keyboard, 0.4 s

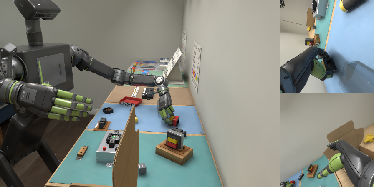R -173 215 566, 70 41 58, 67 -11 -74, 96, tips 15 -12 123, 21 106 124, 4 106 125, -13 107 122, -28 104 102. L 166 524 1077, 52 83 -23, 43 -1 90, 47, tips 15 -15 124, 23 -77 125, 6 -78 125, -10 -40 64, -21 -40 58. Base. Camera 551, 0 33 94, 100 0 0

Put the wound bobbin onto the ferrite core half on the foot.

L> a5 r43 w1 x16 thumb 0 -4 -1 index 0 4 -1 middle 0 4 -2 ring 0 0 -3 little 1 -1 -1
